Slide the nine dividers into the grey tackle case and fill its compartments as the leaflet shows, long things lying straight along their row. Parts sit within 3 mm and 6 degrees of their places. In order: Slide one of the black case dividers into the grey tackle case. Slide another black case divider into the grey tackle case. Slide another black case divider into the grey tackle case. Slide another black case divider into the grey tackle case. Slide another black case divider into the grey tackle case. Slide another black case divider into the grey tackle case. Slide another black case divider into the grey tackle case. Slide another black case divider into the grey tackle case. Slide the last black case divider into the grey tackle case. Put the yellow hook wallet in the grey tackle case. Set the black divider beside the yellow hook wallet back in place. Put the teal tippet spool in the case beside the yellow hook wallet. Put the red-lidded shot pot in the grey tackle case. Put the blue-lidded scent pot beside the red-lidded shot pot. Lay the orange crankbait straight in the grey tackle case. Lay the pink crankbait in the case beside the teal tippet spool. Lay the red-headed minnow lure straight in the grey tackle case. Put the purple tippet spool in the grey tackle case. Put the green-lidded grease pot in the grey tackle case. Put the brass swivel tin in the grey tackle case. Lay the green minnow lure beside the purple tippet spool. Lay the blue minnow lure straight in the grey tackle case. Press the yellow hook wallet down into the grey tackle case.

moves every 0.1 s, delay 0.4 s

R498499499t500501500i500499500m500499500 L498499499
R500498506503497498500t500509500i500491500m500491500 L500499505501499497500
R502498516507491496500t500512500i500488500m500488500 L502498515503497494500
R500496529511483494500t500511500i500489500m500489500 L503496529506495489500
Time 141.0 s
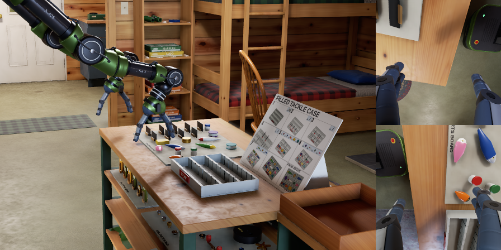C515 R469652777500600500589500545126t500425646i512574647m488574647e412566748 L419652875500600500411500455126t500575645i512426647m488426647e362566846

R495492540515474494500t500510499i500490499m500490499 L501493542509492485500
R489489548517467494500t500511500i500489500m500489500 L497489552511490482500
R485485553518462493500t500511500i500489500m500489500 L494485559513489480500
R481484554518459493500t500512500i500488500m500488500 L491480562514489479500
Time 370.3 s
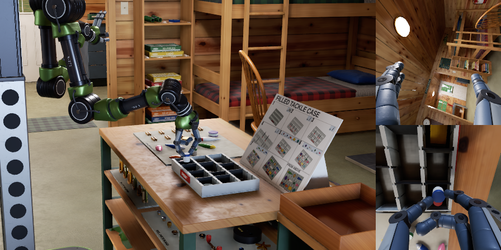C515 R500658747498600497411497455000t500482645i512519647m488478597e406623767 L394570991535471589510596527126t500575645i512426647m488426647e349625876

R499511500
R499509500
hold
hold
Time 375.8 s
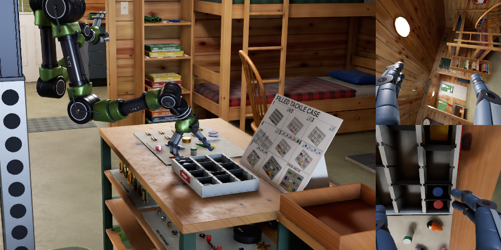C515 R500661747498600497411497455120t500397627i512533647m488535642e405624768 L394570991535471589510596527126t500575645i512426647m488426647e349625876

R499487500m500505502e501488500 L499487500e500488500
R499477500m500505501e501479500 L499477500e500479501
R499469500m500505501e502473499 L498469500e501474503
R499466499m500505501e502471499 L498466499e501472504
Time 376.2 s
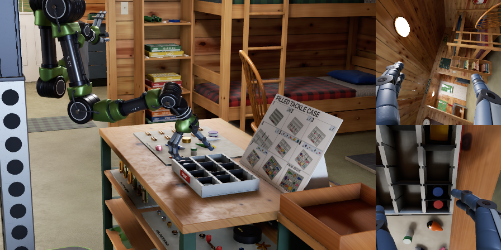C515 R500661747498600497411497455125t500396626i512533647m488543645e405624768 L394570991535471589510596527126t500575645i512426647m488426647e349625876

R499467499m500505501e502471499 L498467499e501472503
R499469499m500505501e502472499 L499470500e501472502
R499471500m500505501e501472500 L499471500e500472501
R499472500m500505501e501472500 L499472500e500472500
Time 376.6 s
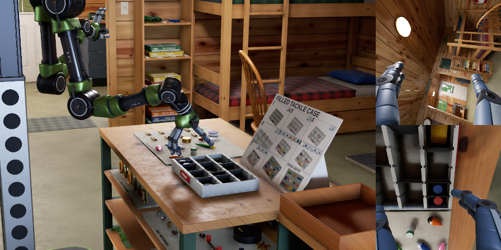C515 R500656747498600497411497455126t500396626i512533647m488549647e405619768 L394564991535471589510596527126t500575645i512426647m488426647e349620876

R499475500m500505500e500472500 L499475500e499472497
R499481500m500506500e499474500 L498481500e498474494
Rm500506500
Rm500506500
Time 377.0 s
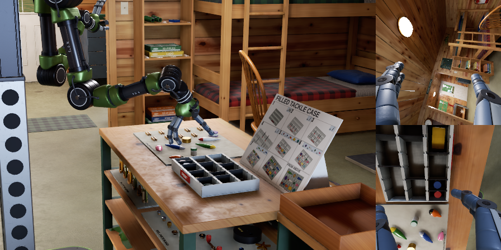C515 R500645747498600497411497455126t500396626i512533647m488555648e406609767 L394554991535471589510596527126t500575645i512426647m488426647e350611877

Rm500506499 L499499499
Rm500506499
Rm500506499
Rm500505499
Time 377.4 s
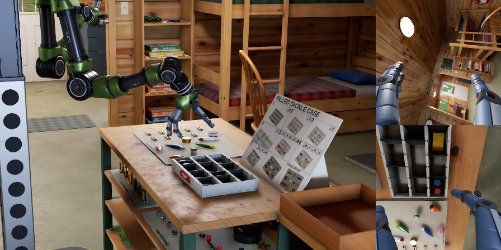C515 R500639747498600497411497455126t500396626i512533647m488563648e405601767 L394547991535471589510596527126t500575645i512426647m488426647e349603876

Rm500504499
B497494500
B490482500
B481467500
